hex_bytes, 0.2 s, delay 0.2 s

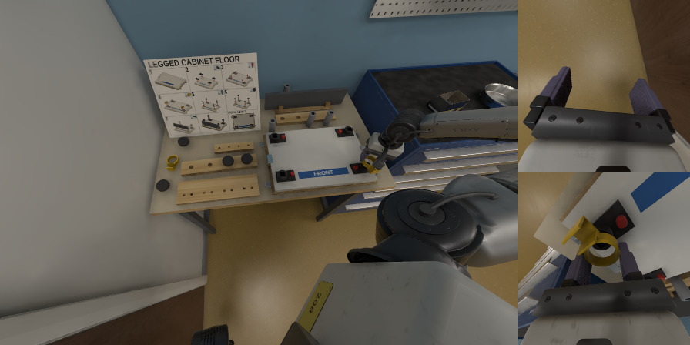R 423 550 354, 0 100 0, -92 0 40, 45. L -161 1077 -398, -3 84 -54, -92 19 34, 94. Base. Head -51 62. Camera 1470, 0 88 47, 100 0 0

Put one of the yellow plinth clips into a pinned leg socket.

7FB8008168008008009E4800800800800800800000800800800800800
